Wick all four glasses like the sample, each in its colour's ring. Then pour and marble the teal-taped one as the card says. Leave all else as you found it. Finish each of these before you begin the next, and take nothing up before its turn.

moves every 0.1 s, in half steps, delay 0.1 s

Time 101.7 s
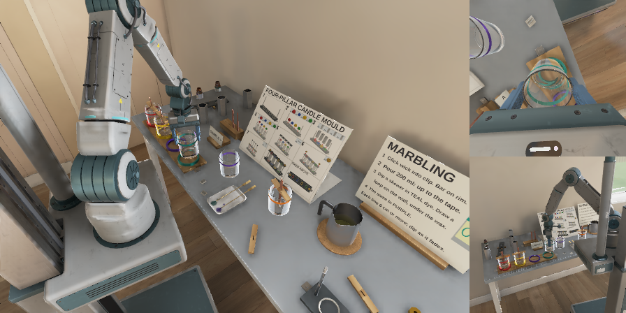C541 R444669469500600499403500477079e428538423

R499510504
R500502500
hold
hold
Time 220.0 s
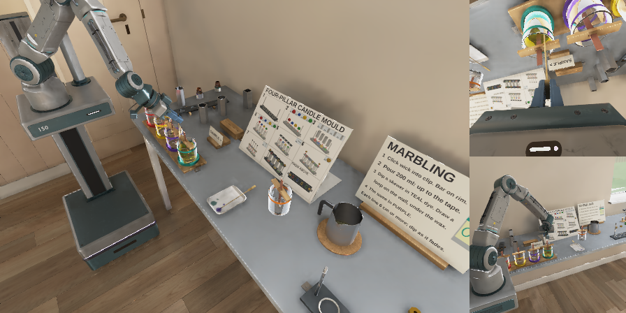C541 R443647475557578527460497592008e366539501

R500510487
R501504483
R502496484
R503488487
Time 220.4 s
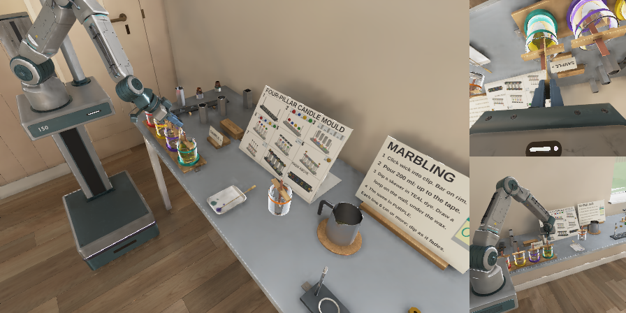C541 R443649472557578527460497592008e367540499

R502484491
R501482496
R501482498
R506486502
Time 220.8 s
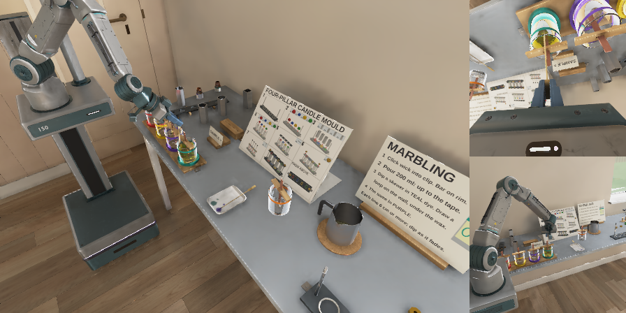C541 R444646470557578527460497592008e366539499

R509490505
hold
hold
R500500500
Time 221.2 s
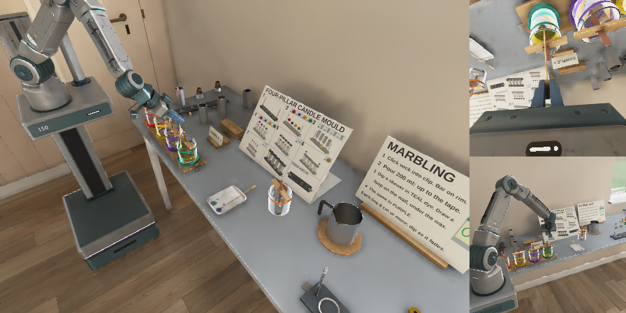C541 R445644471557578527460497592008e366538499

hold
R499498502501500498500
R491480505501500493500
R484460508501500488500
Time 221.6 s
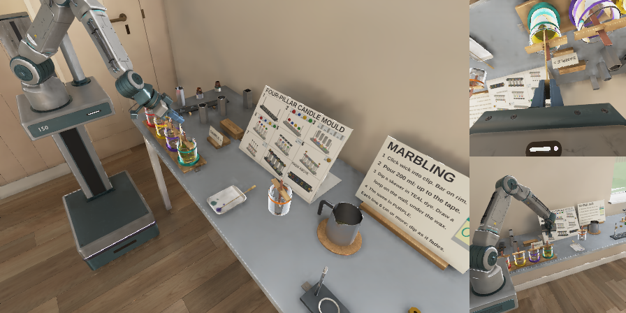C541 R445644471558577527460497592008e365537499

R482442507503500487500e464464507
R486434505503500490500
R492428504501498493500
R495422504
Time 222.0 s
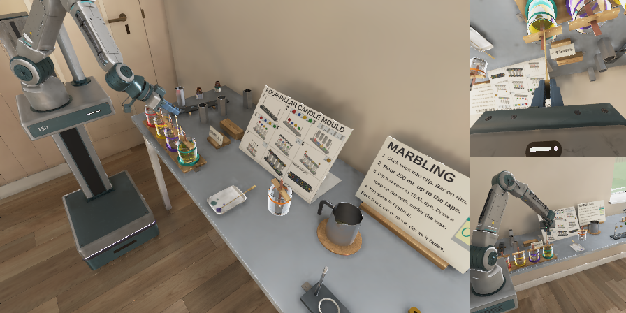C541 R442631472564572528460499592008e356529501

R497408513501496498500
R504396528500494500500
R508406555499494502500
R513428581499492502500
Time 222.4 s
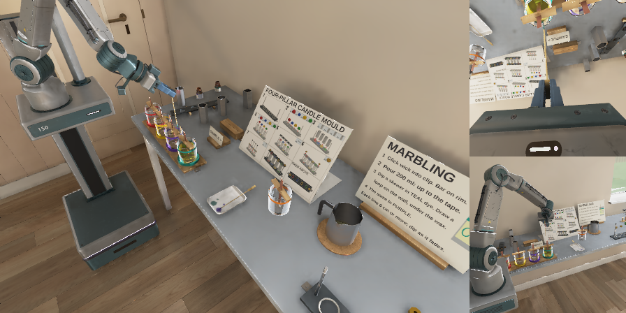C541 R442612476564571530457500590008e345521505

R519462606499490502500e473484542
R521490620499490502500e486494545
R520512627500490503500
R520524627500490503500
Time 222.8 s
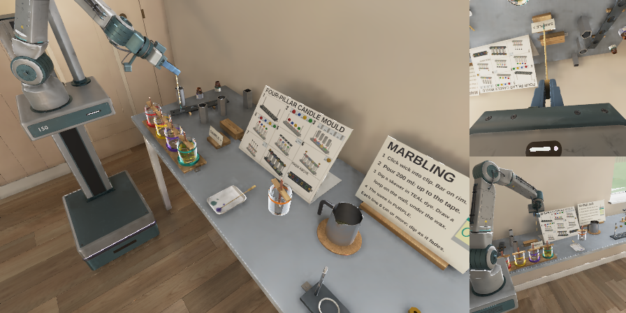C541 R445605499560572533451500587008e341519513

R520530624499488502500
R520530624499488502500
R519528626499488502500
R519530626498488503500e520518549
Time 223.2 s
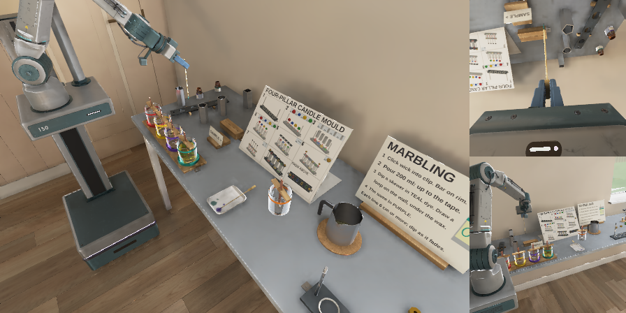C541 R449611526556574538444500583008e344522520

R519530626498488503500e524522554
R519530626499488502500e525526552
R518530623499488502500
R518528623499488502500
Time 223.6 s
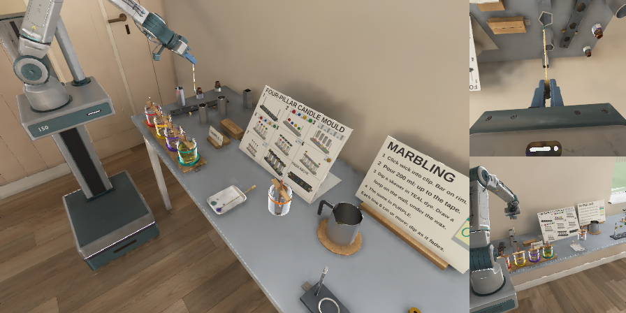C541 R453618552551575541437500578008e349527532

R520528624499488502500
R520530624499490502500
R518530623497490500500e523548566
R518528623497490500500e520552569
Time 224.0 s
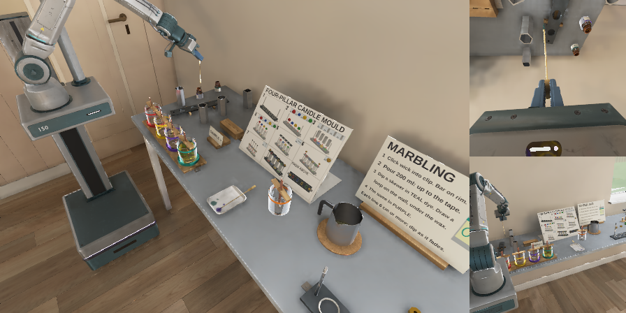C541 R456624578546577544431500573008e355536544

R519528626499490502500e521558567
R520528624499490502500e521566564
R520530622500490500500e519572563
R518528620500492500500
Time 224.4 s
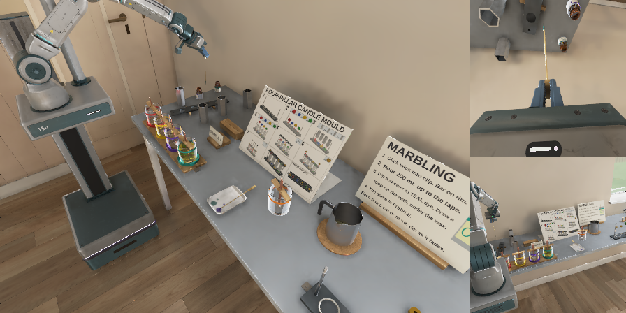C541 R460630605542578546426500567008e359550558

R515524605500494500500
R513518584500496500500
R510512553
R504506531500498500500
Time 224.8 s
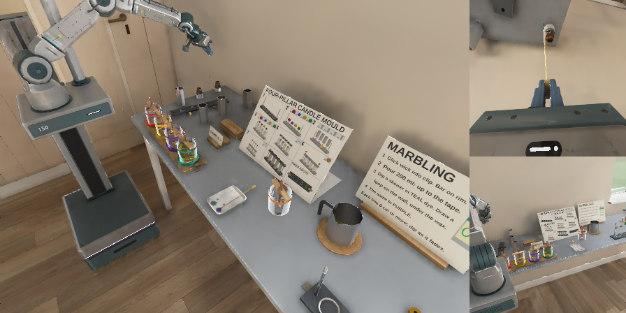C541 R463635625539579547423500564008e362563566

R501502516
hold
hold
R500498497
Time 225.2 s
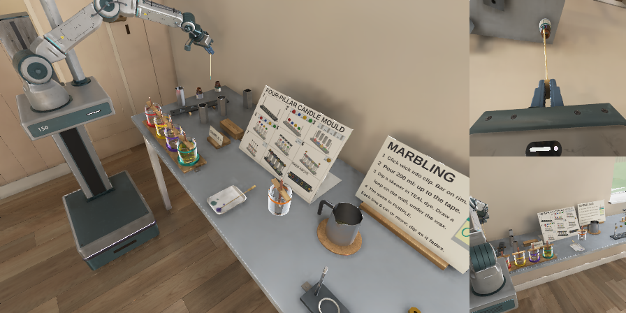C541 R463636628539579548423500564008e363565567

hold
hold
hold
R500498497
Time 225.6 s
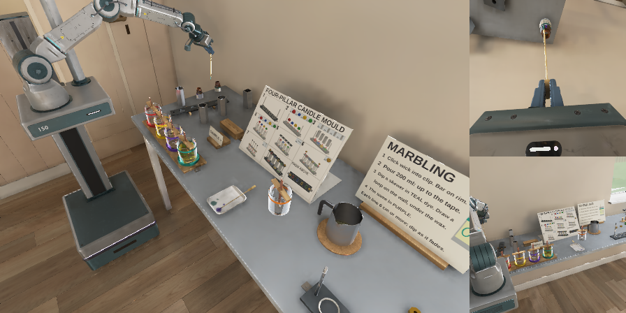C541 R463636628539579548423500564008e363565567

hold
hold
hold
R511508519506500495500
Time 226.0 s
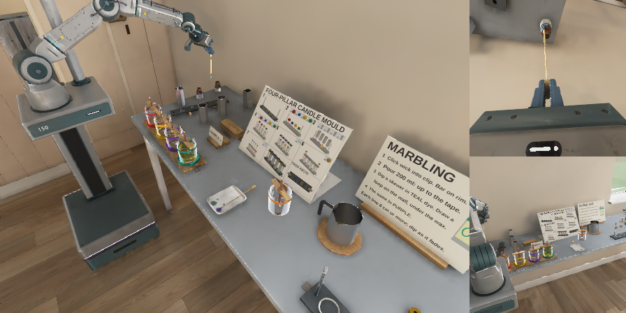C541 R463636627539579548423500564008e363565567

R523516536511500489500
R526528538514500488500
R522534530510500490500
R512544517506500495500
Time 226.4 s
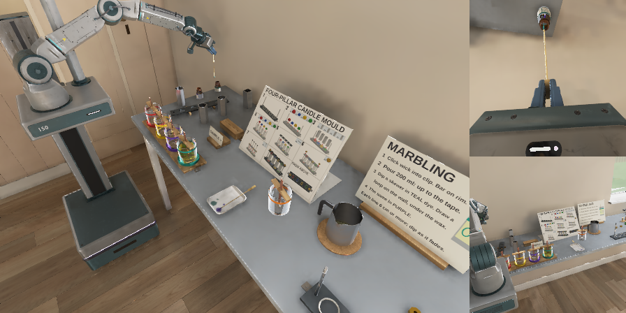C541 R468640634544572553423500564008e367572567

R504550508
R500552500
R500548497e508526503
R497540500e506524505
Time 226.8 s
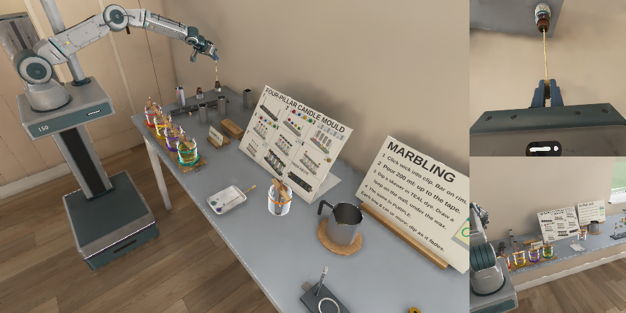C541 R469650635545571554423500564008e369578567

R499526502e503516502
R500512500
hold
hold
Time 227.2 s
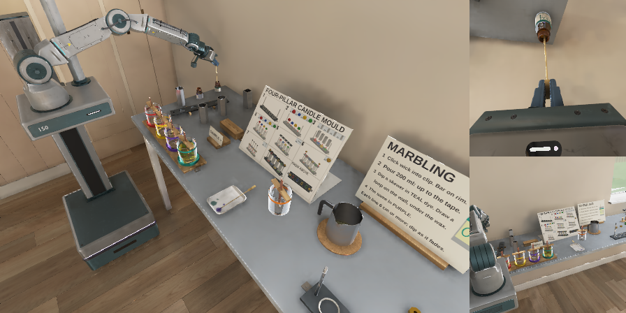C541 R469655635545571554423500564008e370580567

hold
hold
R498472499
R498444499
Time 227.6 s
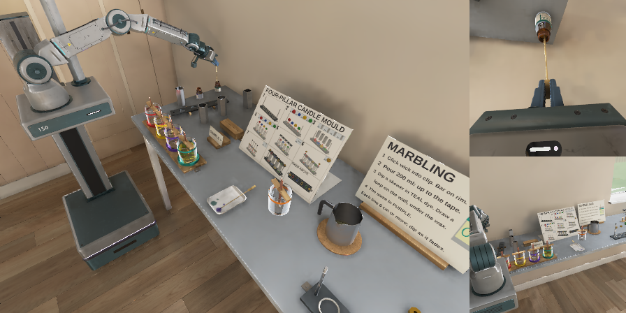C541 R469655635545571554423500564008e369579567

R498422499
R498420499
R499428489
R492442471500502500500
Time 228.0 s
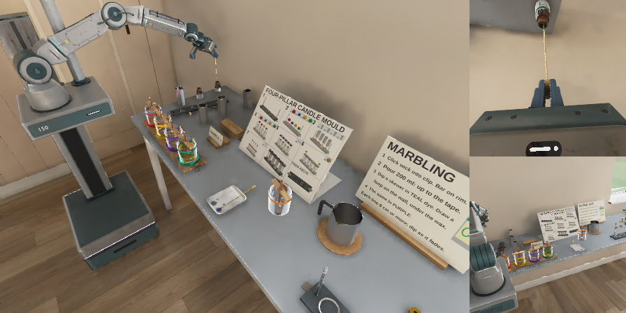C541 R469639635545571554423500564008e366570566

R482454435500504500500e476422476
R474460404499506502500e472406461
R469468380498508503500e473404446
R467478373498508503500e474412439
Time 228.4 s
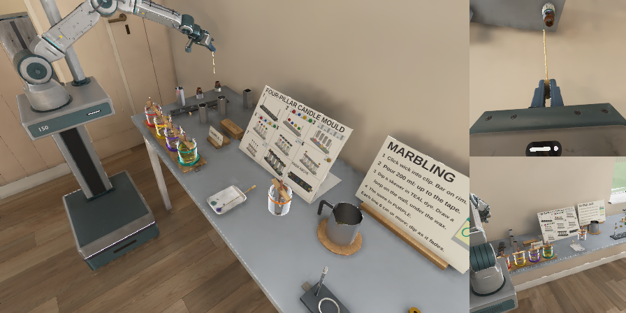C541 R465630620547571553425500566008e361552558

R464484371496508505500
R464486371495510504500
R465486369495510504500
R465486369496510505500
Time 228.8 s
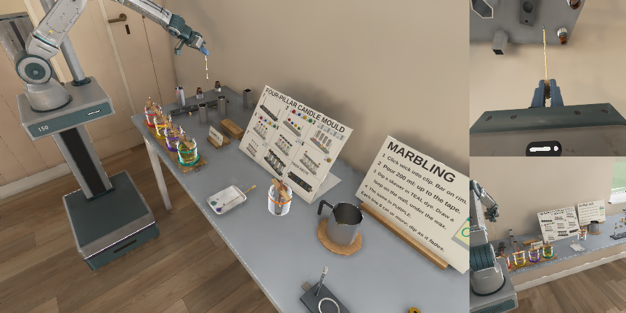C541 R458626593549573548430500571008e356537544

R465486369496510505500e470452444
R465486369496512505500e468458450
R465486369498512503500e468462450
R465484369496512505500
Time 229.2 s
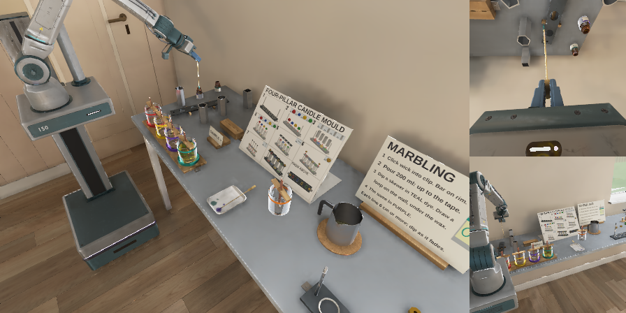C541 R451623566550575542436500577008e349527533

R464484371496512505500
R465486372496512505500
R465486369498512506500
R465486369498512506500
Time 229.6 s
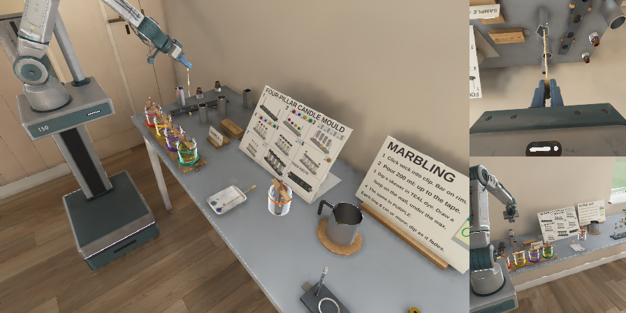C541 R444620539552578536442500582008e343521522

R464486371498510503500e479484466
R465486372498510503500
R465484372496510505500
R465484369496512505500
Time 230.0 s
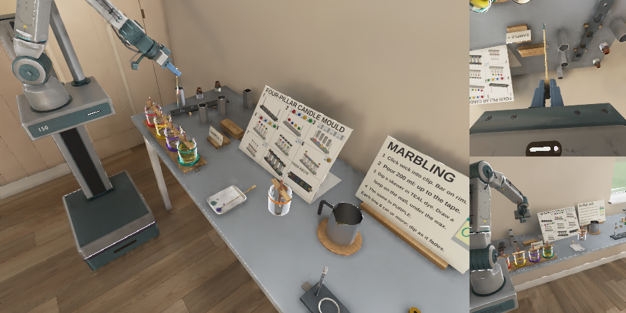C541 R437617511552580531449500586008e339518515

R464486371499510504500
R464490373499510504500e503500470
R465500372498510503500e512506471
R466512377498508503500
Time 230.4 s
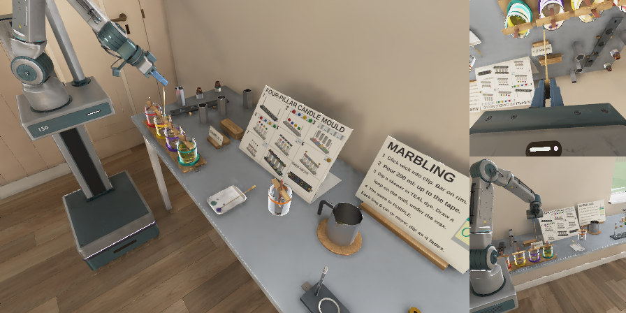C541 R430614484552582526455500589008e339518508

R473530401499506502500
R481542430499506502500
R490542464
R495530486
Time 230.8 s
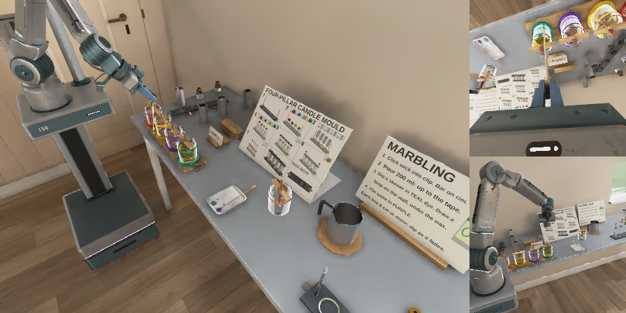C541 R425621465552582523460500592008e344521502

R498516499
hold
R500500500
hold
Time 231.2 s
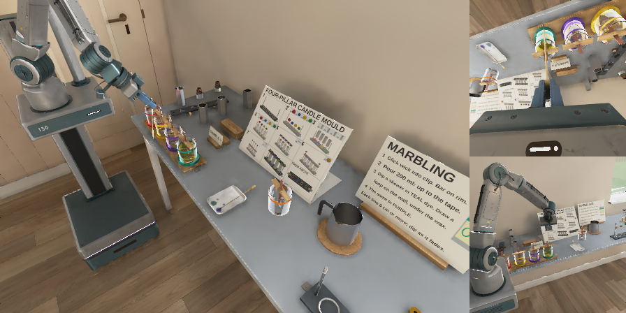C541 R424624465552582523460500592008e345522501

R504500501
R523508510502500494500
R545516520505500486500
R562520525509500482500e536524493
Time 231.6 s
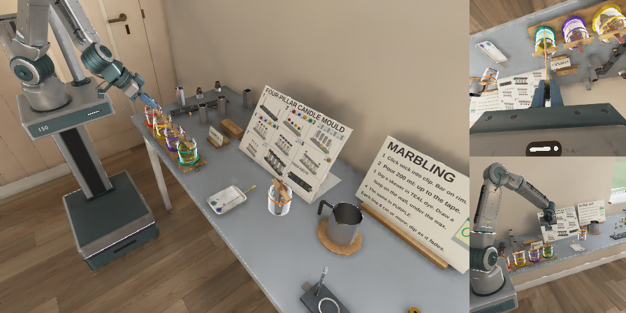C541 R427625466554581524460500592008e348524500

R568522527509500482500
R559530525507500485500
R545538520505500491500
R527546511501500498500
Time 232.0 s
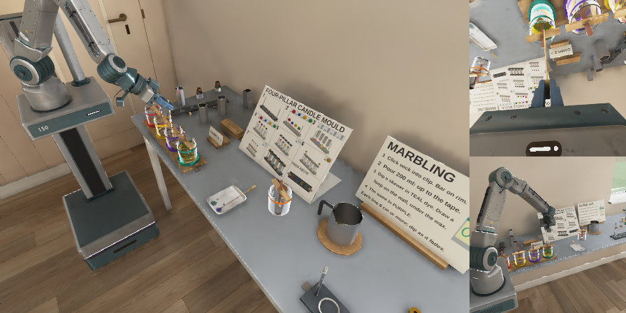C541 R440631471562573528460500591008e356530498

R515552507499500504500
R511554506499500507500
R510552503498500509500
R509548502498502509500
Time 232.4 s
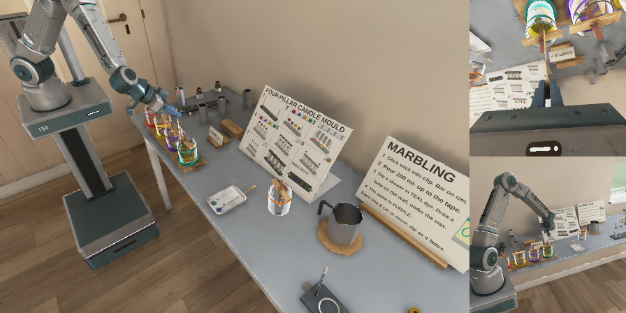C541 R444641473560575528460498591008e363536497

R506542502499500507500e526526505
R497528500
R491512498
R489502491
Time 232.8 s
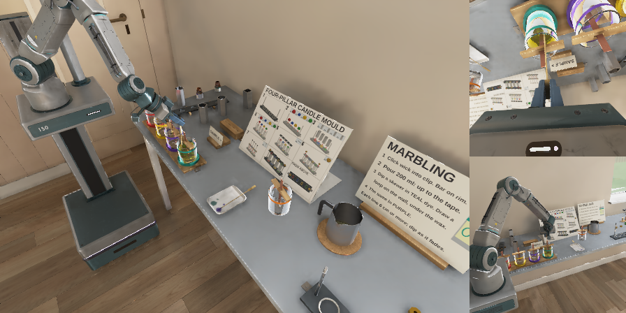C541 R445649473557577528460497591008e367540498

R491498488
R498496486
R501490486
R501486488
